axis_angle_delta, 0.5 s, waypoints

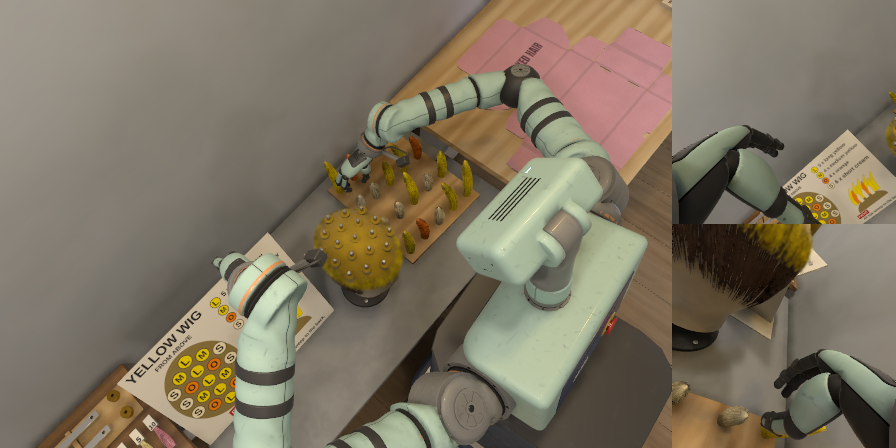R 548 -101 147, 0 0 -100, 49 87 0, 27, tips 12 19 105, 20 60 105, 5 59 105. L 419 275 540, 0 0 -100, -100 0 0, 81, tips 13 10 103, 18 -89 104, 3 -90 105. Base. Camera 93 340 1302, 34 -26 -91, -78 -61 -12

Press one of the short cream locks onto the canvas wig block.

right position: 0.0 0.0 -1.3; gripper: 2.7; thumb: 0.0 0.0 0.0; index: 0.0 0.0 0.1; middle: 0.1 0.1 0.0
left position: 0.1 0.0 0.0; rotation: 0.98 -0.09 0.16 0.1
base: 0.1 0.0 0.0
